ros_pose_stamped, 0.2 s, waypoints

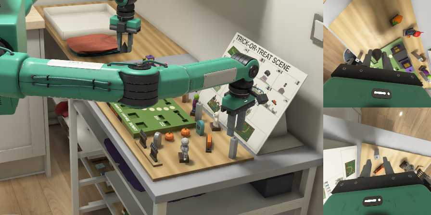R 781 -195 913, 0 0 -100, -79 -61 0, 36. L 497 384 962, -1 0 -100, 87 -48 -1, 30. Base. Camera 294 -1576 1709, 16 88 -45, 99 -16 5
right_pose: {position: {x: 0.7812, y: -0.1949, z: 0.9130}, orientation: {x: 0.897, y: -0.442, z: 0.000, w: 0.000}}
right_gripper: {position: 0.0358}
left_pose: {position: {x: 0.4974, y: 0.3840, z: 0.9619}, orientation: {x: -0.862, y: -0.508, z: 0.003, w: 0.002}}
left_gripper: {position: 0.0301}
base: {forward: 0.0000, left: 0.0000, turn_left: 0.000}

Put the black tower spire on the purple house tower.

right_pose: {position: {x: 0.7811, y: -0.1947, z: 0.9130}, orientation: {x: 0.897, y: -0.442, z: 0.000, w: 0.000}}
left_pose: {position: {x: 0.5354, y: 0.3454, z: 0.9924}, orientation: {x: -0.817, y: -0.577, z: 0.002, w: 0.001}}
left_gripper: {position: 0.0000}
base: {forward: 0.0001, left: -0.0001, turn_left: 0.000}
